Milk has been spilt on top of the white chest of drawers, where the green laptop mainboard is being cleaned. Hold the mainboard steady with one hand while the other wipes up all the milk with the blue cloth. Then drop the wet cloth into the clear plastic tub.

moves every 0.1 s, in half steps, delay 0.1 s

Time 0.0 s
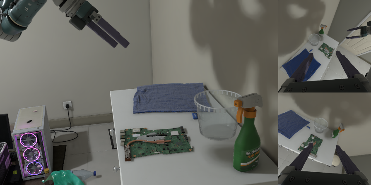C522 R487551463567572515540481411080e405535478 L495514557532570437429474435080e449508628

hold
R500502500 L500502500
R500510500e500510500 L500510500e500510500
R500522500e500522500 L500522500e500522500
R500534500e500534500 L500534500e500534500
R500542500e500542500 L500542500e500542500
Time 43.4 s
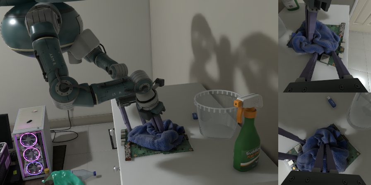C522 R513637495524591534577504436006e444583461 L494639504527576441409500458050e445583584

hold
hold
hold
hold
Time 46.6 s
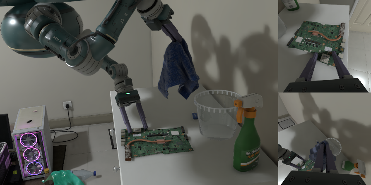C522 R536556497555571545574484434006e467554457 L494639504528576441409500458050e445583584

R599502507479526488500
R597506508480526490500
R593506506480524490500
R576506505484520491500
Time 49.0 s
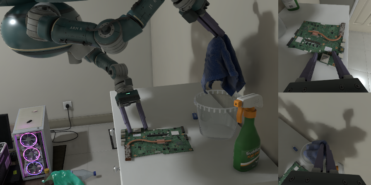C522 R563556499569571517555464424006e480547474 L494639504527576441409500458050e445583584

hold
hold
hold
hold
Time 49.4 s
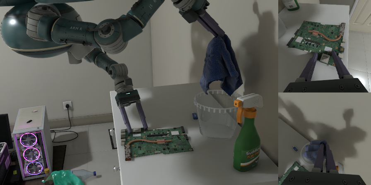C522 R563556499569571517555464424006e480547474 L494639504527576441409500458050e445583584

hold
hold
hold
hold
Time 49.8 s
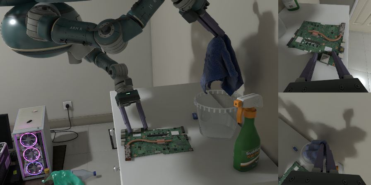C522 R563556499569571517555464424006e480547474 L494639504527576441409500458050e445583584

hold
hold
hold
hold
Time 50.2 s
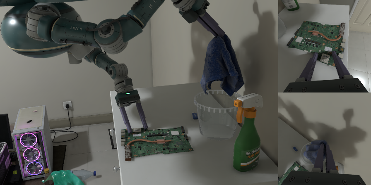C522 R563556499569571517555464424006e480547474 L494639504527576441409500458050e445583584

hold
hold
hold
hold
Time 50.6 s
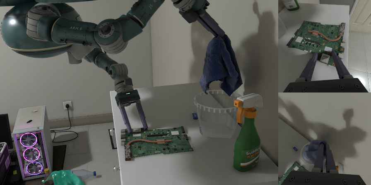C522 R563556499569571517555464424006e480547474 L494639504527576441409500458050e445583584

hold
hold
hold
hold
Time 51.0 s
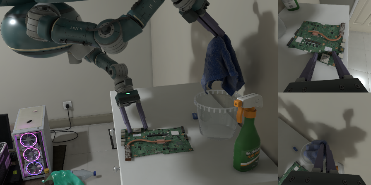C522 R563556499569571517555464424006e480547474 L494639504527576441409500458050e445583584

hold
hold
hold
hold
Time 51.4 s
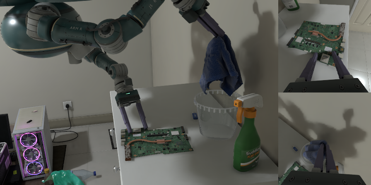C522 R563556499569571517555464424006e480547474 L494639504527576441409500458050e445583584

hold
hold
hold
hold
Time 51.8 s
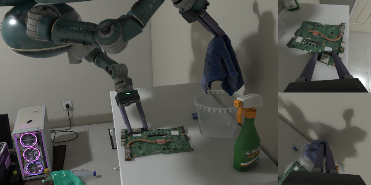C522 R563556499569571517555464424006e480547474 L494639504527576441409500458050e445583584

hold
hold
hold
hold
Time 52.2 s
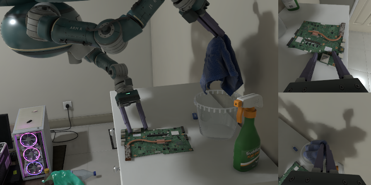C522 R563556499569571517555464424006e480547474 L494639504527576441409500458050e445583584

hold
hold
R480504500504496501500
R457502500509492504500
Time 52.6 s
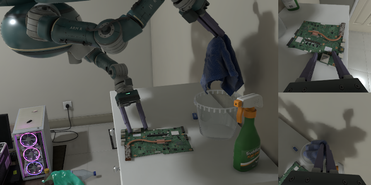C522 R563556499569571517555465424006e479548473 L494639504527576441409500458050e445583584

R428504498514484508500
R408502500518478509500
R394504498520474510500
R388504499522472510500e445520435
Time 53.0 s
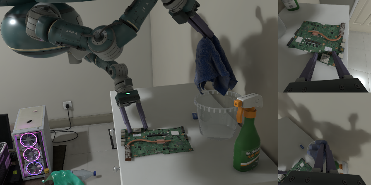C522 R547555498562571533566475429006e472553464 L494639504527576441409500458050e445583584

R388512499523470512500
R392522501523470514500
R405548502518476517500
R419572502508486519500
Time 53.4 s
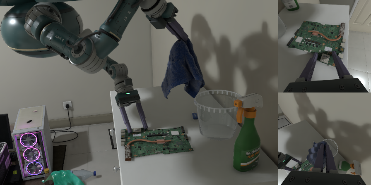C522 R529558498552569551578488438006e460557453 L494639504527576441409500458050e445583584

R443600501498494519500
R465618501492500520500
R482626501489502518500
R486628501489504518500
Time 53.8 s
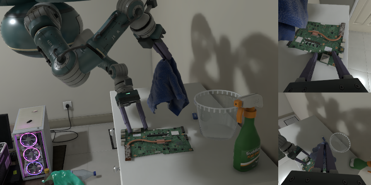C522 R520577498541575552580497441006e452565451 L494639504527576441409500458050e445583584

R490626500487504517500
R490622500487504517500
R492610502489504514500
R492602502491504514500
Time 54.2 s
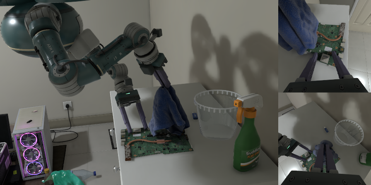C522 R519600497534583544579500439006e449571453 L494639504527576441409500458050e445583584

R494592501490504512500
R496588501490504512500
R496588501490502512500
R494582501492502512500
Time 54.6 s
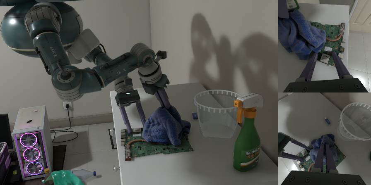C522 R519618497528588538578503437006e450576457 L494639504527576441409500458050e445583584

R494568501496502509500
R494554501497502505500
R496544501
R494542503
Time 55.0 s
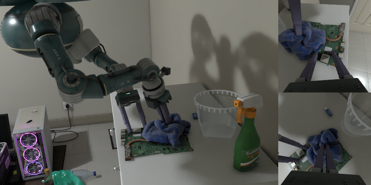C522 R519631497524591535577504436006e451579461 L494639504527576441409500458050e445583584

R494540503
R492538502
R490530502
hold
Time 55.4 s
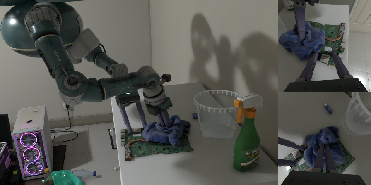C522 R520634497525590535577504436006e450580462 L494639504527576441409500458050e445583584

hold
hold
R485524499
R481524498
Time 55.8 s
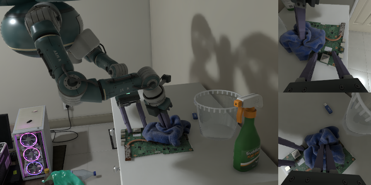C522 R520634497526590536577504436006e450580461 L494639504527576441409500458050e445583584

R471526498
R463526497
R456526503
R455526509
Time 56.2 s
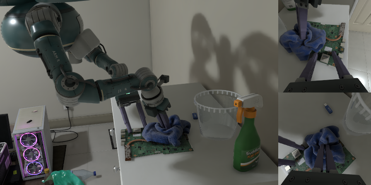C522 R518634497527589536577502436006e447580460 L494639504527576441409500458050e445583584

R463524517
R471524518
R475524507
R473522495
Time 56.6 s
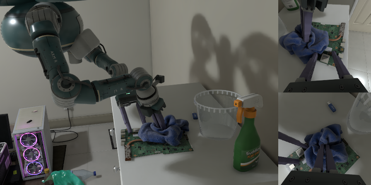C522 R515635499526590535577502436006e445581459 L494639504527576441409500458050e445583584

R466520490
R458520492
R455520499
R456520506
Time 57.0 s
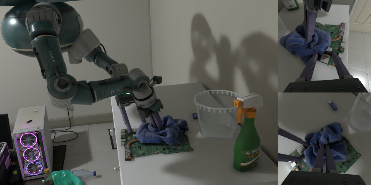C522 R511635497527590536577503436006e442580457 L494639504527576441409500458050e445583584

R466522513
R474522513
R474522505
R469522498
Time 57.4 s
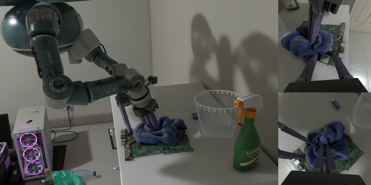C522 R509635498527590534576502436006e440580456 L494639504527576441409500458050e445583584

R460522494
R454522495
R453522501
R456522506
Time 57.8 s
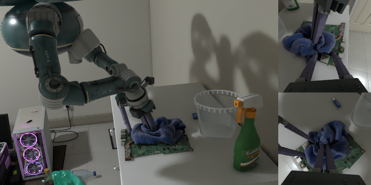C522 R505635497527589536577502436006e437579454 L494639504527576441409500458050e445583584

R467522507
R476520501
R476520492
R469520486
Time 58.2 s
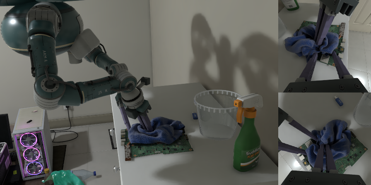C522 R503635497527590535577502436006e435578453 L494639504527576441409500458050e445583584

R466512484
R469502486
R483488485
R505478483
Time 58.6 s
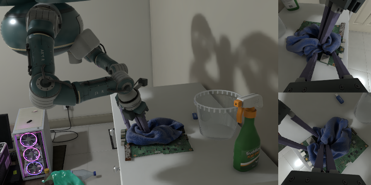C522 R500635494525590535577503436006e433576451 L494639504527576441409500458050e445583584

R528482474
R541496470
R534514475
R518526488
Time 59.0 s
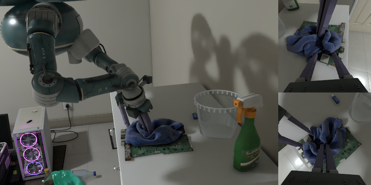C522 R506632489524591535577504436006e438575452 L494639504527576441409500458050e445583584

R506532499
R499532504
R492522500
R480516494
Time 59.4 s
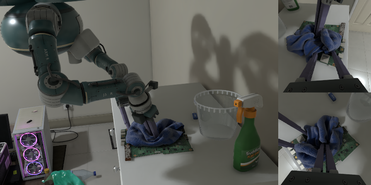C522 R508636488525590535577504436006e439577453 L494639504527576441409500458050e445583584

R472516491
R466514494
R464514503
R465514511
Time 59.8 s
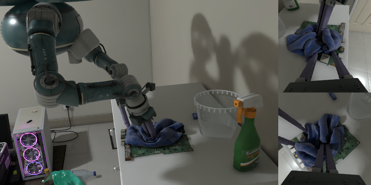C522 R505637487526590535577503436006e435576452 L494639504527576441409500458050e445583584

R471512518
R478512523
R483512516
R487510505
